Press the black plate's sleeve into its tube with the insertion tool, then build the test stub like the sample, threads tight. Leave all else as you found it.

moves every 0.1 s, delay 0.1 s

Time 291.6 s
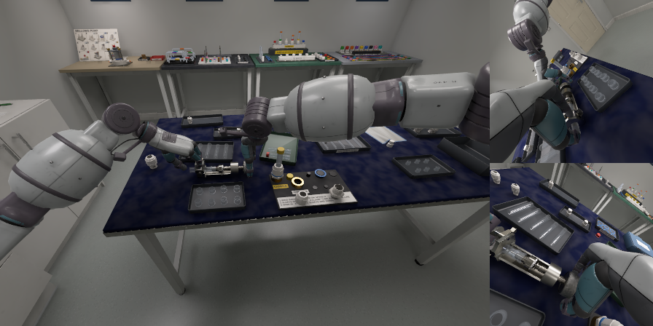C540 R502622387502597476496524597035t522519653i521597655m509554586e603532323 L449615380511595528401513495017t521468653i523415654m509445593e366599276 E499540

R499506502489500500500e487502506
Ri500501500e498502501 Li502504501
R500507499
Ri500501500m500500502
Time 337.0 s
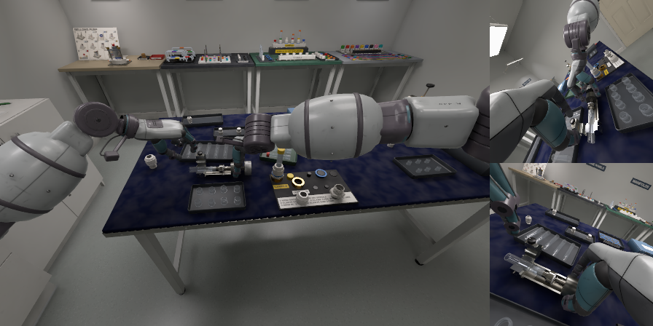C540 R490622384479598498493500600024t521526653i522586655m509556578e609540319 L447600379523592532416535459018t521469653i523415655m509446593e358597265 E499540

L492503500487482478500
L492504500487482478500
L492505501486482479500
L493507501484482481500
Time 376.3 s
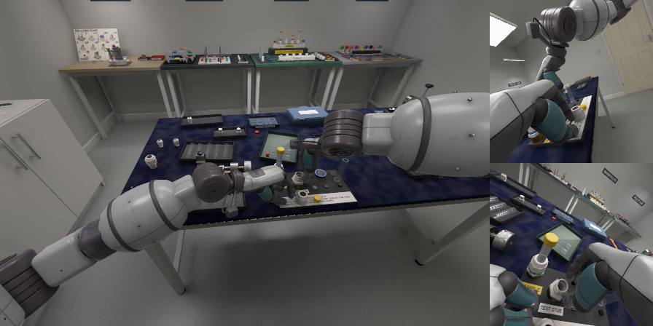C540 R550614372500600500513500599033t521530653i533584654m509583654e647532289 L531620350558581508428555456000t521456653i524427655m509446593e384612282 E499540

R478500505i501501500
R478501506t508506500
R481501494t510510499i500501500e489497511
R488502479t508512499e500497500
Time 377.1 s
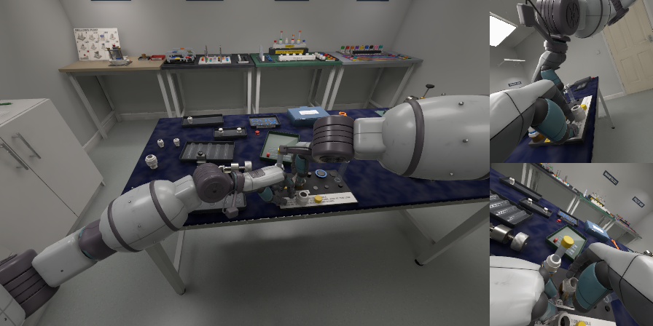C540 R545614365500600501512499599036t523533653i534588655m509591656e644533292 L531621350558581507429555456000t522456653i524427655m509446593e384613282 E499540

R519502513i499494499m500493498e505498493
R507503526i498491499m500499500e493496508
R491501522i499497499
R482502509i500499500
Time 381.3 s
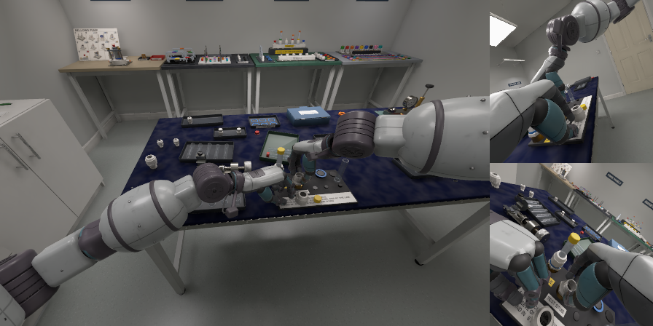C540 R546616369499600500468500595025t521534654i533581655m509579655e651533285 L531621350558581508428555456000t521456653i524427655m509446593e384613282 E499540

Ri500493500
Ri500493500
Rt501513497i499494498m500493498
R500502500t503525493i498489495m499488496
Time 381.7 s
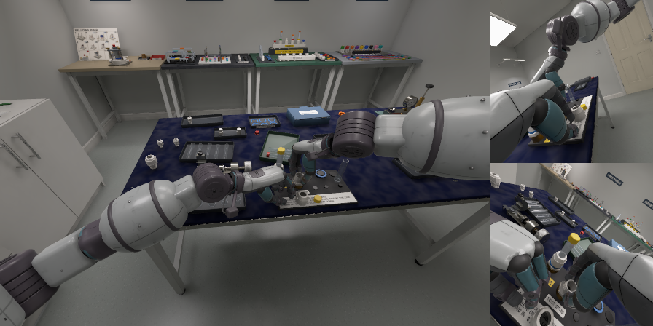C540 R546616369499600500468500595024t521533653i534576656m509578654e651533285 L531621350558581508429555456000t522456653i524427655m509446593e384613282 E499540

Rt504534488i497485493m499484494
R500501501500502500500t503526492i498487495m499488496
R500501501499510500500t502521493i498489496m500490496 Lt496520503
R500501501499519500500
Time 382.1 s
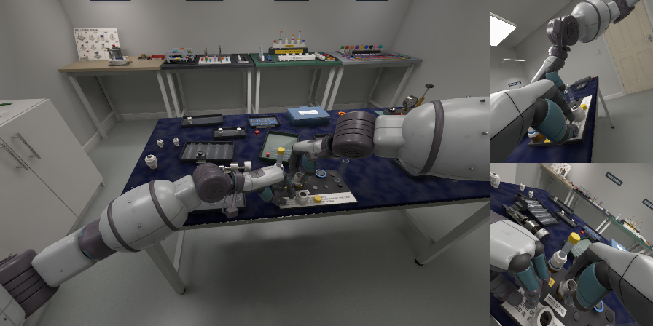C540 R546616369499600500469499595019t521536653i534576654m509576654e650533285 L531621350558581508428555456000t521456653i524427655m509446593e384613282 E499540

R500502501500524499500t504523493i498488496m499489495e488500515
R500501501500527499500t505526492i498487496m499487495
R500501501500528500500t507529490i497486495m499485494
R500501501500528500500t508531489i497486494m499484493e482499521
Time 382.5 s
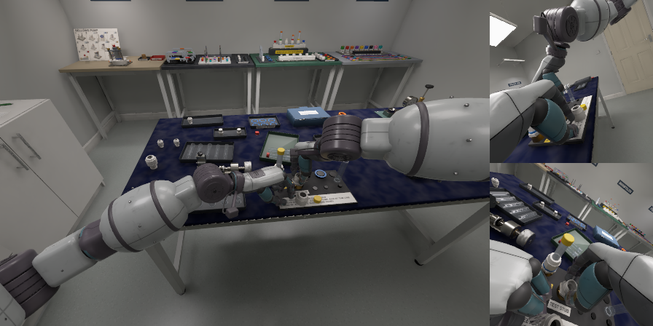C540 R545616369500600500501500600019t518536652i535575654m509577654e646534290 L531622350558581508428555456000t522456653i524427655m509446593e384613282 E499540

R501501501499528499500i497486495
R500501501499526499500t511531490
R500501501499516499500
R501501501499506499500
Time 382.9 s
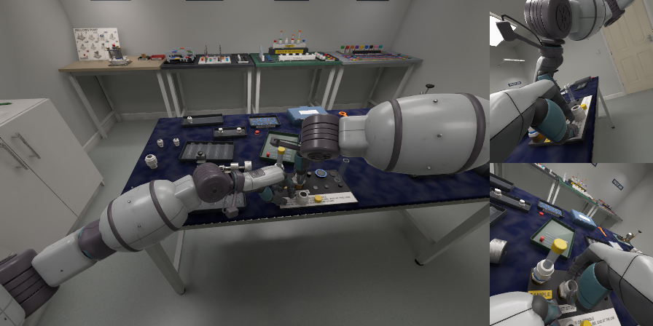C540 R545616369499600500537500593018t515537652i535574654m509577654e639534298 L531621350558581508429555456000t522456653i524427655m509446593e384613282 E499540

Rt515530490i496487495
hold
Rt512523493i497490496m499487494
R501501501500501500500t504508499i499496499m500495499 Lt495521502
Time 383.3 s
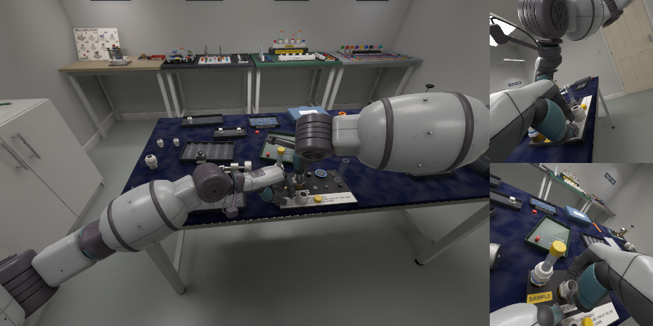C540 R545616369500600500545500589018t515537652i535574654m509577654e637534300 L531621350558581508429555456000t522456653i524427655m509446593e384613282 E499540

Rt499500500i501500500m500501500
Rt500499500
Ri500501500 Lt495520503
Rt501500500m500501500
Rt501498500i499503500m500503500
Rt503494500i500509500m500507500 Lt495520504
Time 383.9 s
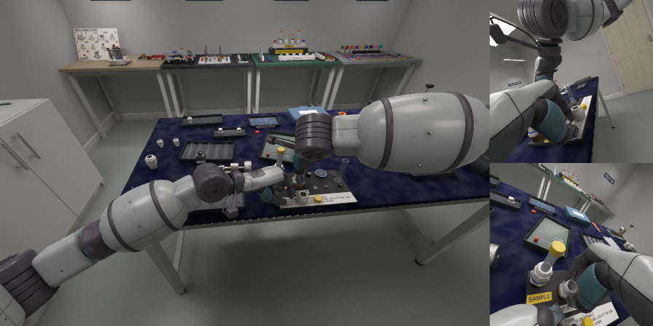C540 R545616369500600500546500589022t514535652i536576654m509579654e637534300 L531621350558581508429555456000t522457652i524427655m509446593e384613282 E499540

Rt506490500i500514500m500509500
R500501501t505490501i499514500m500510500
Rt504492501i498510500m500509500 Lt495520503
hold
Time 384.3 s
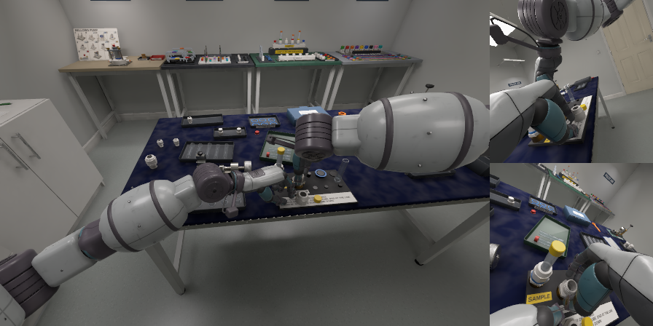C540 R545616369500600500546500589043t519526653i535589654m509588655e637534300 L531621350558581508429555456000t521456653i524427655m509446593e384613282 E499540

hold
hold
R500499501
R500491501e500493499
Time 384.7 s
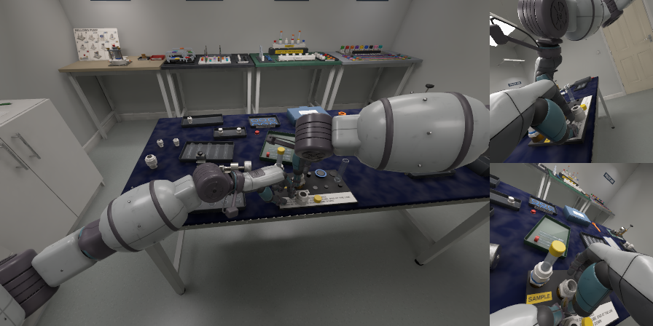C540 R545616369500600500546500589052t521522653i533594654m509594655e637534300 L531621350558581508429555456000t521456653i524427655m509446593e384613282 E499540

R503482502e503489496 Lt496520503
R516478506500499500500e513489486
R532481510499498500500e521494477
R545488515500497500500e526496470
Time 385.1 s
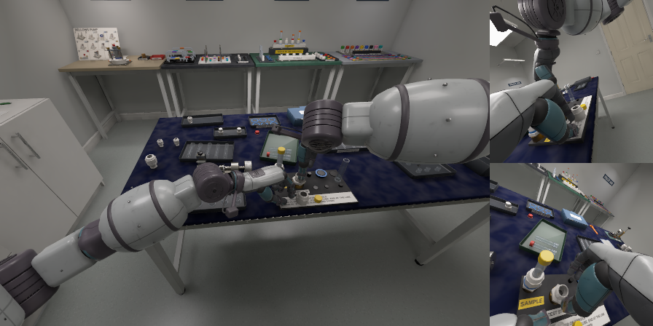C540 R550607370500600500545500589052t521522653i533594654m509594655e640530297 L531621350558581508429555456000t522456653i524427655m509446593e384613282 E499540

R551500516500496500500e528503467
R548508516500497500500e525507470
R540516513500498500500e517510478 Lt495520502
R523519508500498500500e508509489
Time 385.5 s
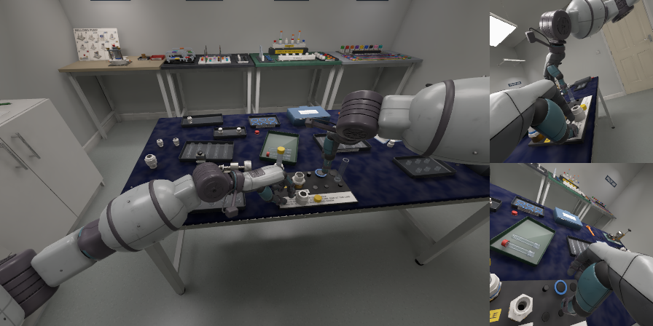C540 R568606376500600500541500591052t521522653i533594654m509594655e650530285 L531620350558581508429555456000t521456653i524427655m509446593e384613282 E499540

R509520504e504507496
R501515501
R499508501
R500501502
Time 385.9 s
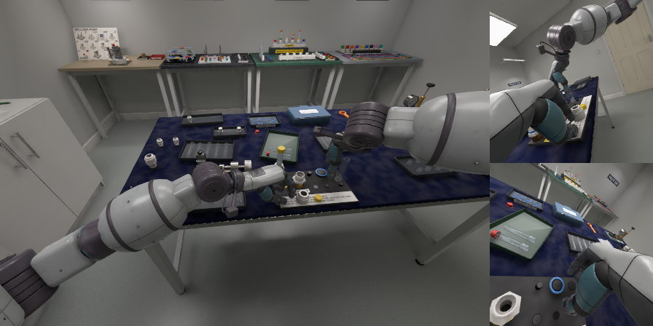C540 R574613377500600500539500592052t521522653i533594654m509594655e653533281 L531619349558581508428555456000t522456652i524427655m509446593e384612282 E499540

Lt495520503
hold
hold
R493504504
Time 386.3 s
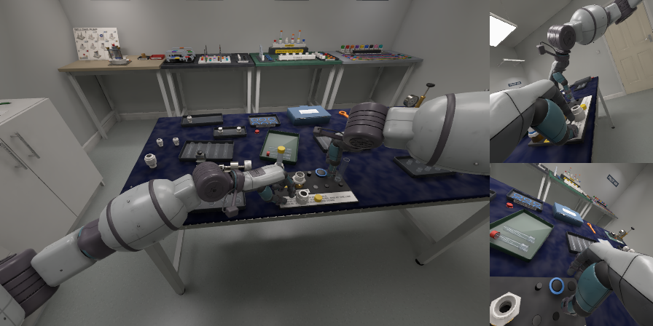C540 R575613378500600500539500592052t521522653i533594654m509594655e653533281 L531620349558581508429555456000t521457652i524427655m509446593e384612282 E499540

R487508507
R486513507
R489517506 Lt496519504
R495517504
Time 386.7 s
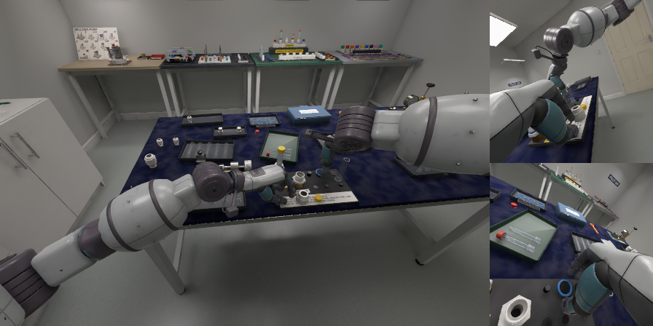C540 R570617379500600500539500592052t521522653i533594654m509594655e650534285 L531620349558581508429555456000t522457652i524427655m509446593e384612282 E499540

R499515502
R500509501
hold
hold
Rt501506500i500497500m500496500
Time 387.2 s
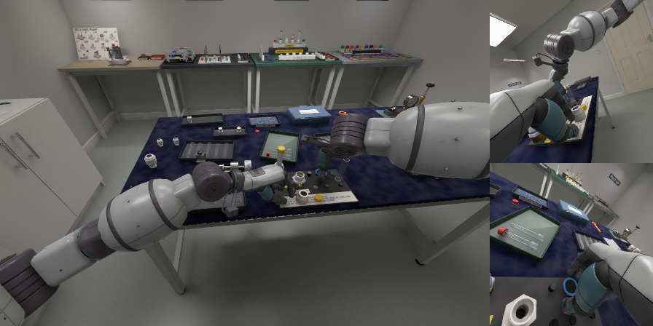C540 R569621380500600500539500592052t521521653i533594654m509594654e648537288 L531619349558581508429555456000t521456653i524427655m509446593e384612282 E499540

Rt501509500i500493500m500493500
R500504501t501513500i500490500m500490500 Lt496520502
Rt501506500i500494500m500495500e499498501
Rt500505500i500495500m500495500
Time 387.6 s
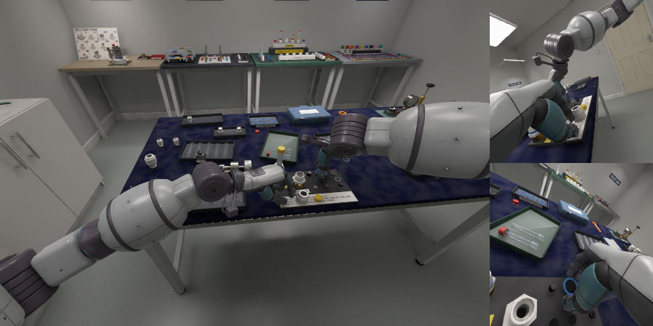C540 R569621380500600500539501592038t521528654i533586655m509586655e648537288 L531620350558581508429555456000t521456653i524427655m509446593e384612282 E499540

Rt500502499i501500500m500499500
Rt501506498i500498499m500498499
Rt501511497i499497499m500496498 Lt496520503
Rt501513497i499495499m500495498
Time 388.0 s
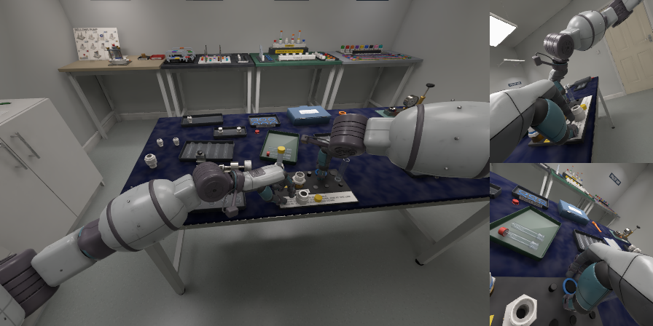C540 R569622380500600500539501592035t521529653i534585654m509585654e648536288 L531620350558581508429555456000t521456653i524427655m509446593e384613282 E499540

Rt501512498
R500497501
R500487501
R493477497
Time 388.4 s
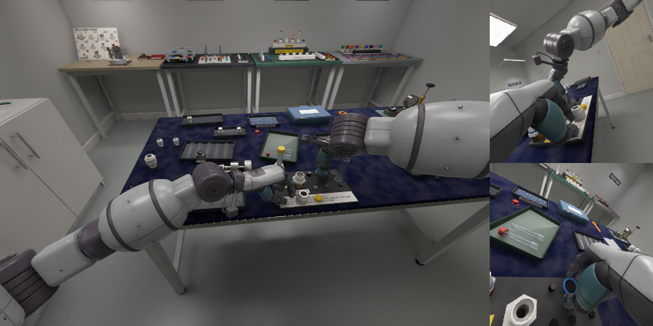C540 R569620380500600500539500592033t521531653i534585654m509585654e648536288 L531620349558581508429555456000t522456653i524427655m509446593e384612282 E499540

R479472490e495486505
R466478484e488485513
R456490481e483492520
R458499481e480496522
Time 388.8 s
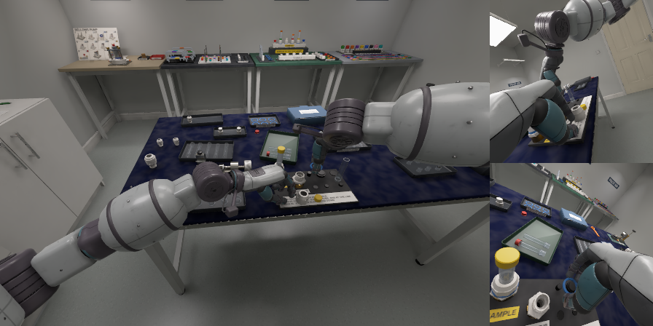C540 R558610375500600500539500592033t521531653i534585654m509585654e646531290 L531620349558581508428555456000t522457653i524427655m509446593e384612282 E499540

R468502485
R480500492
R490502495
R497501499
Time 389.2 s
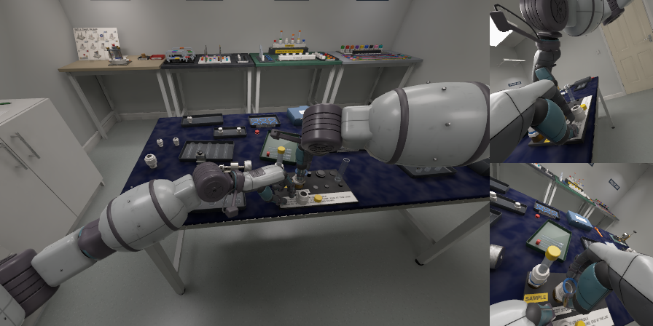C540 R546610368500600500539500592033t521531653i534585654m509585654e639530297 L531620350558581508429555456000t522456653i524427655m509446593e384613282 E499540

hold
hold
R500503502
R501505502
R501506502
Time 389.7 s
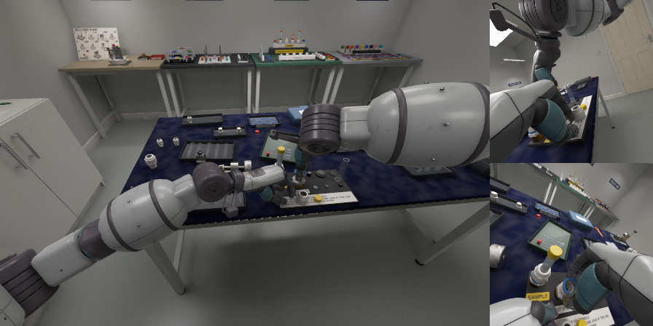C540 R545611368500600500539500592033t521531653i534585654m509585654e639531298 L531620350558581508429555456000t522456653i524427655m509446593e384613282 E499540

hold
R499503502
R499503502
hold
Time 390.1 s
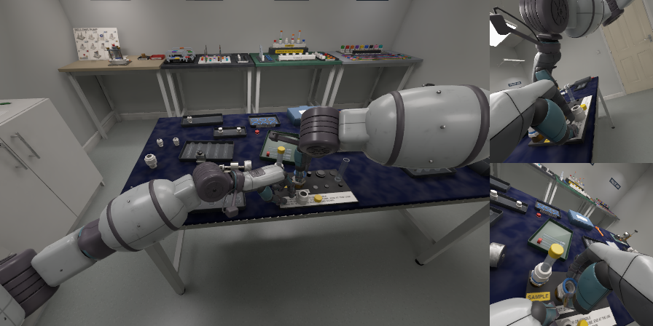C540 R545612369500600500539500592033t521531653i534585654m509585654e639531298 L531620350558581508429555456000t522456653i524427655m509446593e384612282 E499540

R501502502
R502501501
R502501500
R501501499t500510498
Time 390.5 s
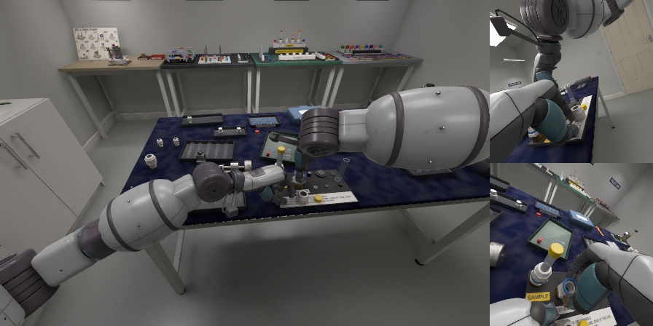C540 R546612369500600500539500592033t521531653i534585654m509585654e639532298 L531620349558581508429555456000t522457653i524427655m509446593e384613282 E499540

R500501499
R499501500 Lt495519503
R498501502
R499502502
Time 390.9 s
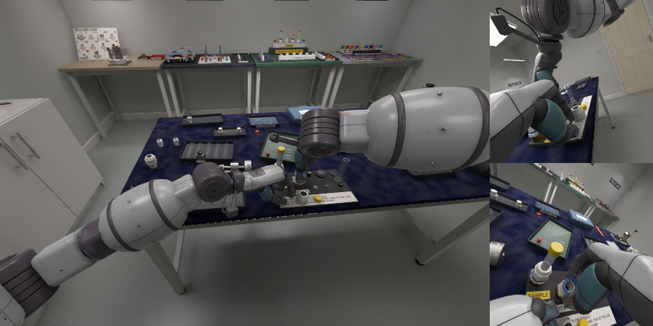C540 R546612368500600500539500592033t521531653i534585654m509585654e639532298 L531620350558581508429555456000t522456653i524427655m509446593e384613282 E499540

R500503502
R501504502
R501504502
hold
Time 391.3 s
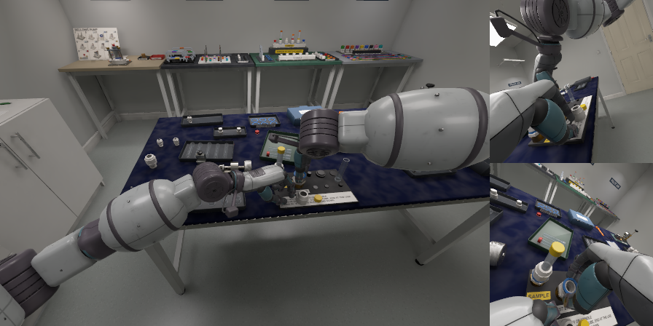C540 R545613368500600500539500592033t521531653i534585654m509585654e639532298 L531620349558581508429555456000t521456653i524427655m509446593e384613282 E499540

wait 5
R501501501
hold
hold
R500504501e499498501
R500507501
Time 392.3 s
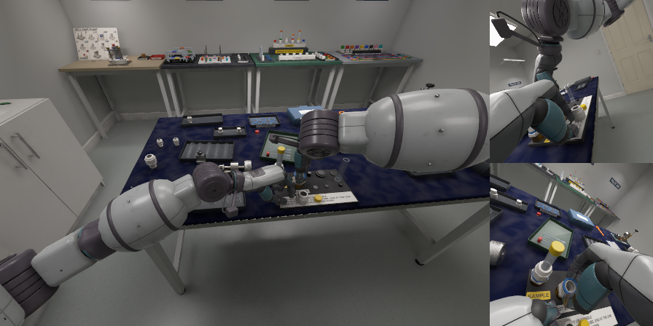C540 R546613368500600500539500592033t521531653i534585654m509585654e639532298 L531620349558581508429555456000t521456653i524427655m509446593e384613282 E499540

R500508501
R500508501 Lt496520504
R500507501
R500506501
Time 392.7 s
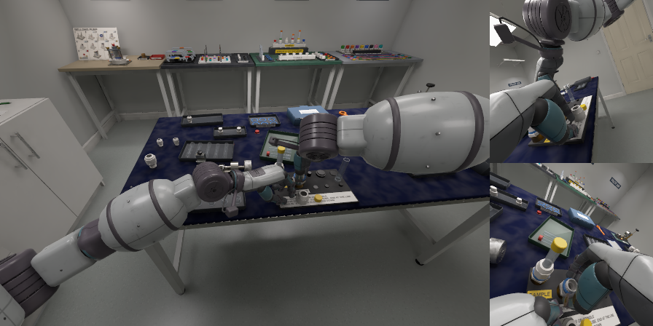C540 R546616368500600500539500592033t521531653i534585654m509585654e639533298 L531620349558581508429555456000t521456653i524427655m509446593e384612282 E499540

hold
Lt496520502
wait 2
Rt500505499i500497499m500497499
Rt500501500i500500501m500499500
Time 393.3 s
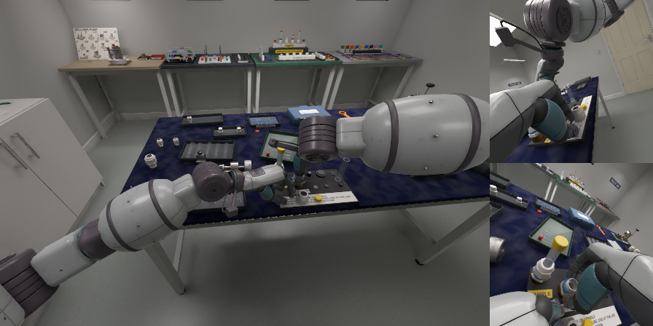C540 R546616368500600500539500592033t521531653i534585654m509584654e639533298 L531620349558581508429555456000t522456653i524427655m509446593e384612282 E499540

Rt500499500i500501500m500501500
Ri500501500
Rt500499499i500501499m500502500
Rt500499500i500502500
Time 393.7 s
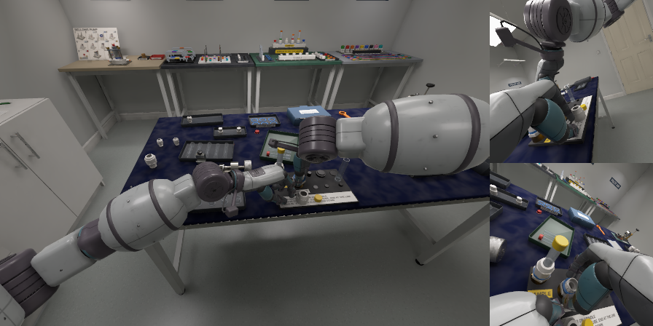C540 R546617368500600500539500592036t521529653i534586655m509585654e639533298 L531620349558581508429555456000t522456653i524427655m509446593e384612282 E499540

Rt500495500i500506500m500506500 Lt496521502
Rt500493500i500508500m500509500
Ri500506500m500508501
Rt501497500m500503501
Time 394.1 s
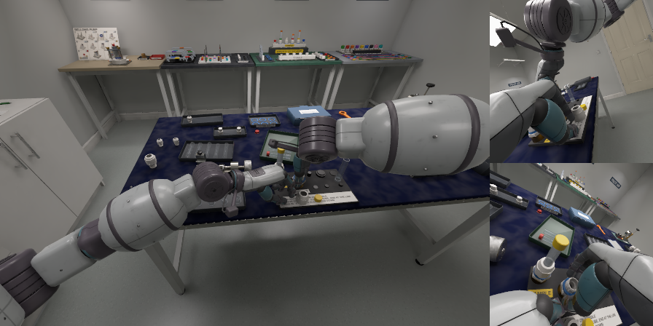C540 R545617368500600500539500592046t521525653i534591654m509591654e638533298 L531620349558581508429555456000t522457653i524427655m509446593e384612282 E499540

hold
hold
R500495501 Lt495520503
R500485501
R504473501500501500500e503486495
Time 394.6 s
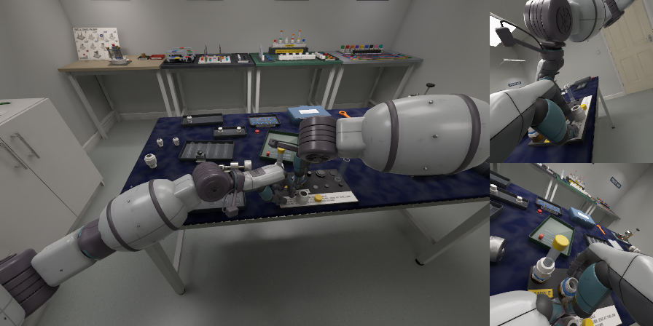C540 R545616368500600500539500592052t522521653i534594654m509594654e639533298 L531620349558581508429555456000t522457652i524427655m509446593e384612282 E499540

R509461502500502500500e507480490 Lt495519503
R520457502500503500500e513481483 Le500501497
R534460502499506500500e520485475
R545471501499509500500e522494472 Lt495519503
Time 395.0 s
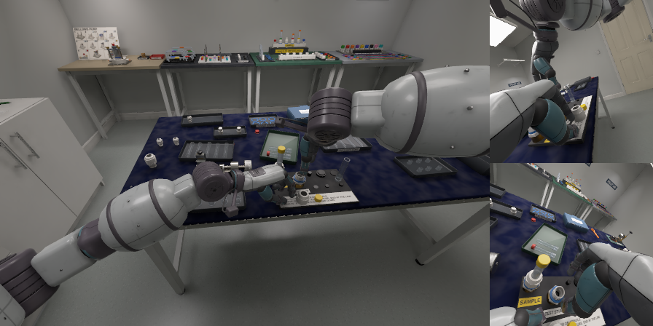C540 R550600369500600501542499591052t522521653i534594654m509594654e642526293 L531620349558581508429555456001t522457653i524427655m509446593e384612282 E499540

R551480503500511500500e523497470
R553492503499512500500e521503472
R550501503499511500500e518507475
R540507502500508499500e513506481
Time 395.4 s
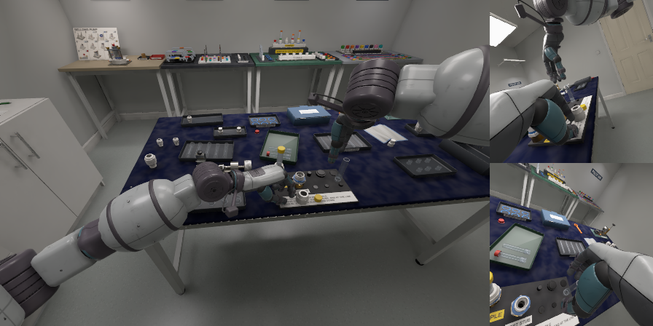C540 R571591369499600500555501583052t522522653i534594654m509594654e652525281 L531620349558581508429555456000t521457653i524427655m509446593e384613282 E499540

R528509503500505499500 Lt496519503
R516507503
R508505502
R503502502
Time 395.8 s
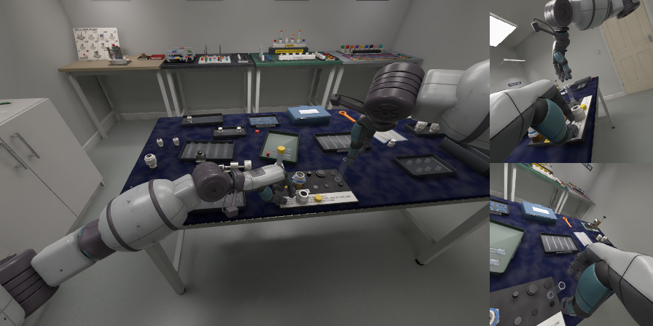C540 R584593370499600500562501578052t522522653i534594654m509594654e657527274 L531620349558581508429555456000t521457653i524427655m509446593e384613282 E499540

Lt496518503
R500502501
hold
R500501501
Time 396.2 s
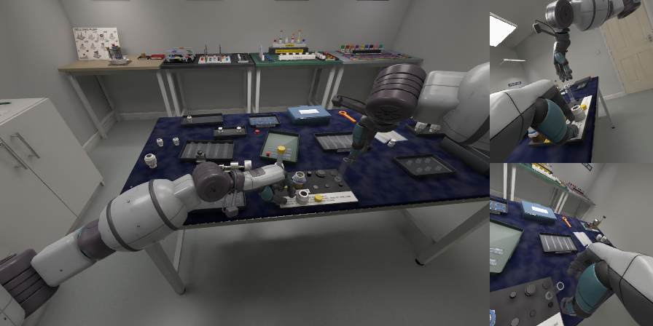C540 R585593370500600500562500578052t522522653i534594654m509594654e657528274 L531620349558581508429555456000t522457653i524427655m509446593e384613282 E499540

hold
Lt496518504
R497504504t500504500i500497500m500496500
R491509509t500505500i500495500m500495500
R489520511m500495500
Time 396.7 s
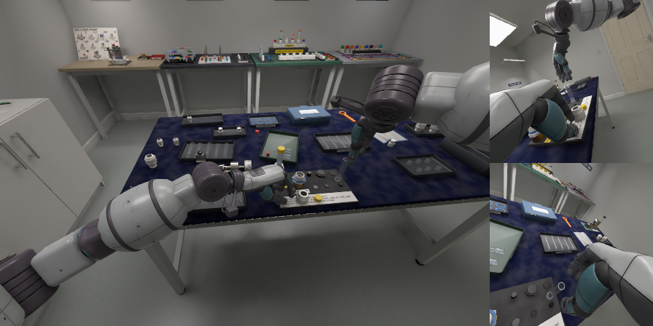C540 R584594371500600500562500579049t522523653i534593654m509592654e657528275 L531619350558581508428555456000t521456654i524427655m509446593e384612282 E499540

R494534507t500504500i500496500m500495500e495508510 Lt496519502
R499542502i500496500m500496500e497511506
R501541501t500503500i500496500m500497500e499512504
R501536501t500503500e500511503
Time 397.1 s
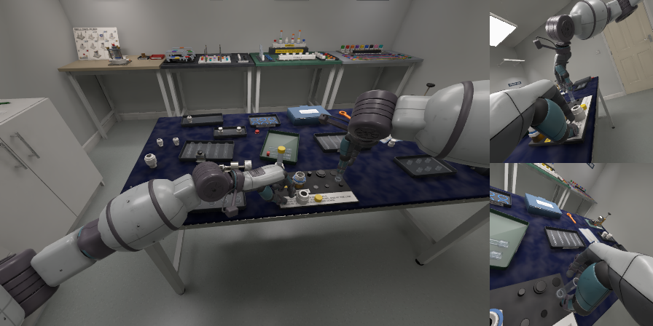C540 R582606373500600499562500578039t522528653i534588654m509587654e654531279 L531619349558581508429555456000t522456653i524427655m509446593e384612282 E499540

R500528501t500501500i499500500m500499500 Lt496519502e501503499
R500517501t500504499i499498499m500497499e499506502
Rt499501500i500500501m499500500
Rt500501500i500499500m500499500 Lt495519503
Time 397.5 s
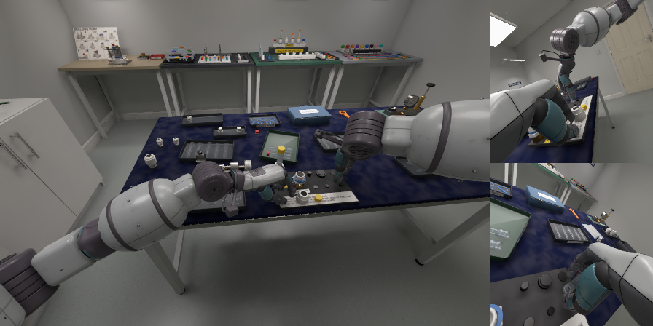C540 R582618373500600500562500579033t522531652i533585654m509584654e653534281 L531619349558581508429555456000t522457653i524427655m509446593e384612282 E499540

Rt500505500i500497500m500498500
Rt500499501i500499500m500501500
Rt500500501i500497500m500498500
Rt499503500i500496500m500496500
Rt500505500i500495500 Lt495519503
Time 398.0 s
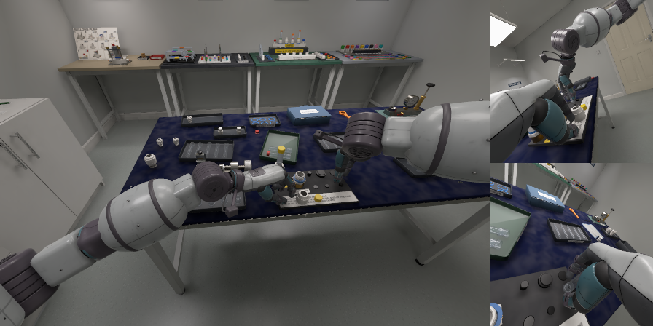C540 R582618373500600500562500579031t522532653i533583655m509584654e653535281 L531619349558581508429555456000t522457653i524427655m509446593e384612282 E499540

Rt500505500i500496500m500496500
Rt500504500i500496500m500496500
R500502501t500504500i500495500m500496500
Rt500504500i500495500m500496500
